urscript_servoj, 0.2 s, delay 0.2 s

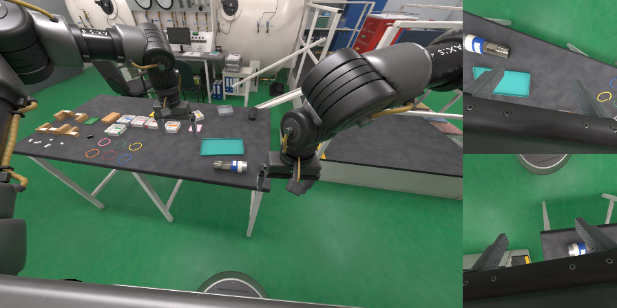R joints 118 19 -96 134 -74 21 -153, 363 -114 266, 1 0 -100, 0 100 0, 110. L joints 120 22 -123 86 -72 29 150, 581 239 270, 1 0 -100, 0 100 0, 110. Torso joints 790. Base. Camera 123 9 638, 70 5 -72, 7 -100 0
servoj([2.0523, 0.3240, -1.6710, 2.3338, -1.2875, 0.3651, -2.6728]) # right
rq_move(0) # right
servoj([2.0936, 0.3875, -2.1393, 1.4951, -1.2545, 0.5054, 2.6213]) # left
rq_move(0) # left
set_torso([0.790])
set_base([0.000, 0.000, 0.0000])

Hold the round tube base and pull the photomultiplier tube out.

servoj([2.0619, 0.3198, -1.6595, 2.3578, -1.2834, 0.3691, -2.6409]) # right
servoj([2.1042, 0.4017, -2.1284, 1.5293, -1.2567, 0.4957, 2.6411]) # left
set_base([0.071, -0.005, -0.1545])
